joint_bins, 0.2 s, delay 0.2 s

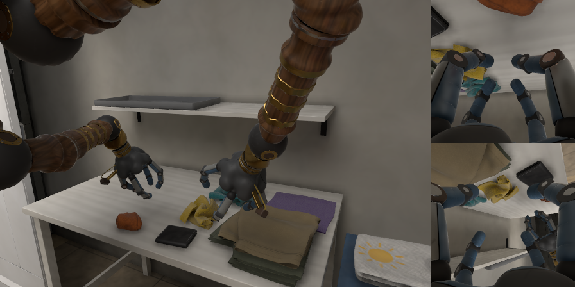R joints 89 106 -140 128 -8 9 23, 456 -390 193, 42 55 -72, -25 83 49, 110, tips 0 -65 179, 64 0 179, 0 65 179, -65 0 179. L joints 75 -62 -67 125 -35 -69 -90, 531 -30 123, 45 -12 -88, -42 84 -33, 47, tips 0 33 179, 34 0 179, 0 -34 179, -34 0 179. Torso joints 435. Base. Camera -229 -728 545, 85 46 -25, 47 -88 -3

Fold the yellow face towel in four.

132 125 131 121 118 142 132 144 128 128 128 128 128 128 128 128 128 128 128 128 127 141 111 114 119 121 158 62 128 128 128 128 128 128 128 128 128 128 128 128 128 128 128 128
